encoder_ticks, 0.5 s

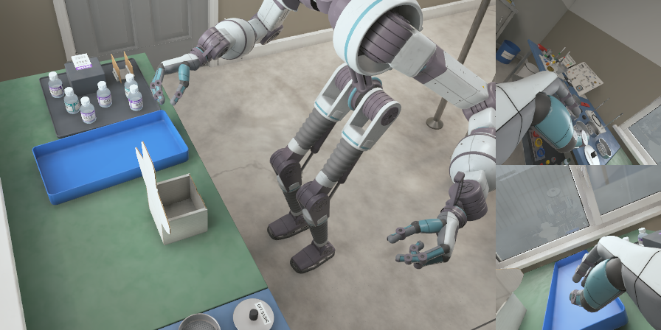R joints 9 36 -9 143 5 -49 87, 549 -152 156, 51 67 -55, 85 -50 18, 16, tips 22 40 153, 30 76 154, 6 77 154. L joints -32 14 61 126 110 -20 24, 295 653 208, 92 -35 -18, -36 -93 -6, 20, tips 22 -30 153, 23 -86 155, 9 -54 93. Torso joints 467. Base. Camera 1002 1073 1234, -36 -58 -73, -87 48 5
2145,2453,1944,3679,2108,1495,3042,16,22,40,153,30,76,154,6,77,154,1680,2208,2745,3481,3296,1822,2321,20,22,-30,153,23,-86,155,9,-54,93,467,0,0,2048

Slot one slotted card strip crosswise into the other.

2175,2676,2006,3657,2259,1404,2971,16,22,39,153,30,76,155,6,77,154,1679,2209,2746,3482,3296,1823,2323,20,22,-30,154,23,-86,155,8,-54,94,466,0,0,2048
